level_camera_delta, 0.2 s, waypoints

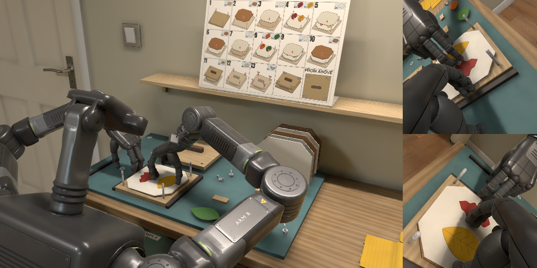R -107 530 936, 0 100 0, -88 0 47, 63, tips 15 8 124, 24 85 126, 6 86 126, -9 40 66, -21 39 59. L -240 535 1012, 0 100 0, -87 1 49, 53, tips 15 -13 124, 23 -80 126, 6 -81 125, -10 -40 66, -21 -39 59. Base. Camera 578, 0 39 92, 100 1 0

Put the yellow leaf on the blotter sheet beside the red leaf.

R500500500500500500499t500500500i500501500m500500500r500500500l500500500 L499496500500500500487t500492500i500509500m500508500r500500500l500500500 B500500500
